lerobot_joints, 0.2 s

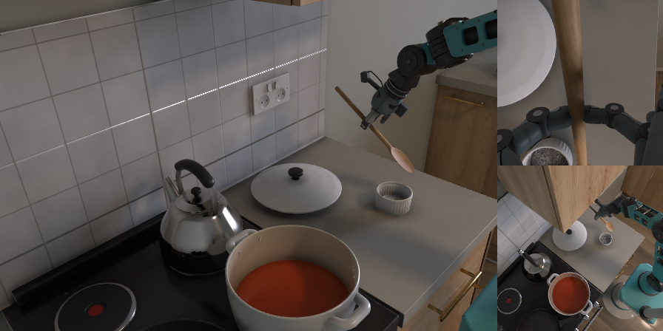R joints 17 20 106 -11 25 73, 553 -102 175, 51 3 -86, 13 -99 4, 5, tips 0 -12 107, 19 72 119, 0 7 109, -19 65 122. Camera -37 840 693, 65 -57 -50, -68 -73 -5
{"j1.pos": 16.7, "j2.pos": 19.9, "j3.pos": 106.0, "j4.pos": -11.3, "j5.pos": 24.7, "j6.pos": 72.6, "grip.pos": 4, "thumb_x.pos": 0.0, "thumb_y.pos": -12.5, "thumb_z.pos": 106.7, "index_x.pos": 19.3, "index_y.pos": 72.4, "index_z.pos": 119.2, "middle_x.pos": 0.0, "middle_y.pos": 6.9, "middle_z.pos": 108.5, "ring_x.pos": -19.3, "ring_y.pos": 65.2, "ring_z.pos": 122.1}

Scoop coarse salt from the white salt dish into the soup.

{"j1.pos": 14.8, "j2.pos": 12.9, "j3.pos": 119.0, "j4.pos": -9.9, "j5.pos": 7.9, "j6.pos": 77.2, "grip.pos": 0, "thumb_x.pos": 0.0, "thumb_y.pos": 2.2, "thumb_z.pos": 96.7, "index_x.pos": 19.3, "index_y.pos": 74.4, "index_z.pos": 117.8, "middle_x.pos": 0.0, "middle_y.pos": -18.1, "middle_z.pos": 87.4, "ring_x.pos": -19.3, "ring_y.pos": 64.8, "ring_z.pos": 122.2}
